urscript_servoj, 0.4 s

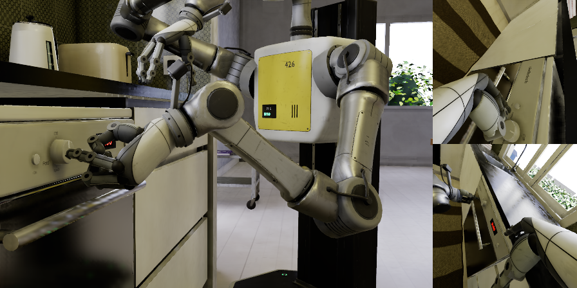R joints 106 42 -65 113 -102 98 -88, 486 18 913, 0 0 -100, 100 0 0, 104, tips 9 -10 133, 25 112 135, 7 113 135, -11 113 131. L joints 29 23 -5 106 26 -67 135, 777 253 770, 71 -70 -4, -47 -51 72, 0, tips 22 -47 87, 19 -49 133, 6 -47 80, -11 -44 72. Torso joints 456. Camera 961 905 836, -56 -83 -7, -83 56 0
servoj([1.8423, 0.7276, -1.1285, 1.9679, -1.7814, 1.7100, -1.5368]) # right
rq_move(0) # right
set_thumb([0.009, -0.010, 0.133]) # right
set_index([0.025, 0.112, 0.135]) # right
set_middle([0.007, 0.113, 0.135]) # right
set_ring([-0.011, 0.113, 0.131]) # right
servoj([0.5051, 0.4077, -0.0945, 1.8543, 0.4516, -1.1730, 2.3559]) # left
rq_move(255) # left
set_thumb([0.022, -0.047, 0.087]) # left
set_index([0.019, -0.049, 0.133]) # left
set_middle([0.006, -0.047, 0.080]) # left
set_ring([-0.011, -0.044, 0.072]) # left
set_torso([0.456])

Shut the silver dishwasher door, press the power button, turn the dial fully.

servoj([1.8429, 0.7267, -1.1286, 1.9655, -1.7816, 1.7100, -1.5387]) # right
servoj([0.4357, 0.3918, -0.1061, 1.9806, 0.4195, -1.1888, 2.3998]) # left
set_thumb([0.023, -0.048, 0.087]) # left
set_index([0.018, -0.051, 0.134]) # left
set_middle([0.006, -0.047, 0.081]) # left
set_ring([-0.011, -0.044, 0.071]) # left
